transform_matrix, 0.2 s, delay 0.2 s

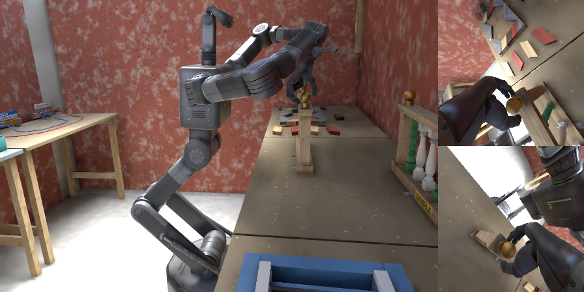R 411 -154 1092, 36 31 -88, -93 1 -37, 46, tips 15 16 124, 24 77 126, 6 77 125, -10 40 66, -21 39 60. L 413 249 1091, -24 -41 -88, 17 -91 38, 46, tips 15 -16 124, 24 -77 126, 6 -77 125, -10 -40 66, -21 -39 59. Base. Camera 368 -1399 1267, -22 94 -27, 98 21 -6
right matrix: 0.106 -0.928 0.358 0.411 -0.952 0.010 0.307 -0.154 -0.289 -0.373 -0.882 1.092; gripper: 0.046; thumb: 0.015 0.016 0.124; index: 0.024 0.077 0.126; middle: 0.006 0.077 0.125; ring: -0.010 0.040 0.066; little: -0.021 0.039 0.060
left matrix: 0.956 0.166 -0.241 0.413 0.056 -0.911 -0.408 0.249 -0.287 0.377 -0.881 1.091; gripper: 0.046; thumb: 0.015 -0.016 0.124; index: 0.024 -0.077 0.126; middle: 0.006 -0.077 0.125; ring: -0.010 -0.040 0.066; little: -0.021 -0.039 0.059
base: 0.000 0.000 0.000

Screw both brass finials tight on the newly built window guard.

right matrix: 0.105 -0.928 0.358 0.411 -0.952 0.011 0.307 -0.155 -0.289 -0.373 -0.882 1.092; gripper: 0.040; thumb: 0.015 0.019 0.125; index: 0.024 0.073 0.126; middle: 0.006 0.073 0.125
left matrix: 0.956 0.166 -0.241 0.413 0.055 -0.911 -0.409 0.249 -0.287 0.378 -0.880 1.091; gripper: 0.040; thumb: 0.015 -0.020 0.124; index: 0.024 -0.072 0.126; middle: 0.006 -0.073 0.125; little: -0.021 -0.040 0.059
